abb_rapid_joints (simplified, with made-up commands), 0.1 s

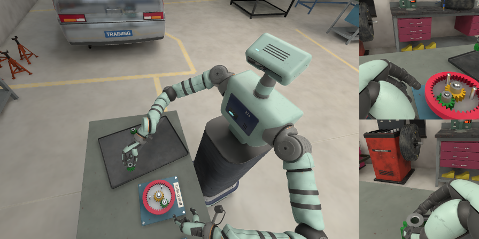R joints 54 36 -43 89 49 -55 105, 629 -57 132, 22 70 -68, 96 -29 0, 6, tips 13 28 104, 13 55 105, 6 38 53. L joints 29 64 -22 104 106 -54 46, 505 230 149, -9 -70 -71, -99 12 0, 40, tips 12 -3 104, 13 -75 106, 5 -36 62. Torso joints 280. Base. Camera 626 301 878, -34 -53 -77, -89 46 8
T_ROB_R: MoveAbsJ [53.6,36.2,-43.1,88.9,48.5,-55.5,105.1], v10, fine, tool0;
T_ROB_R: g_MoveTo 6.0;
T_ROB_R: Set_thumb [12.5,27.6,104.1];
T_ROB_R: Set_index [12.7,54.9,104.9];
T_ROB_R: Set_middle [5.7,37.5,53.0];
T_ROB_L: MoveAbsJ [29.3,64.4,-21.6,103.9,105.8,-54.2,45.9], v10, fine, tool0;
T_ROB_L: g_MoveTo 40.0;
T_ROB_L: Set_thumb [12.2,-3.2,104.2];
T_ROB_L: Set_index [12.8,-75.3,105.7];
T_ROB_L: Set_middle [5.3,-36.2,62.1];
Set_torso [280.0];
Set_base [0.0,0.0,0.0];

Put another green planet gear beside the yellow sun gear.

T_ROB_R: MoveAbsJ [54.4,34.6,-46.0,91.8,51.4,-54.4,101.4], v300, fine, tool0;
T_ROB_R: g_MoveTo 0.0;
T_ROB_R: Set_thumb [13.1,37.5,101.3];
T_ROB_R: Set_index [14.0,45.6,102.4];
T_ROB_R: Set_middle [5.7,37.6,53.0];
T_ROB_L: MoveAbsJ [29.2,64.4,-21.6,103.9,105.7,-54.1,45.9], v10, fine, tool0;
T_ROB_L: Set_thumb [12.5,-3.7,104.2];
T_ROB_L: Set_index [12.1,-75.8,105.5];
T_ROB_L: Set_middle [5.3,-36.2,62.2];
Set_base [0.2,0.1,0.0];
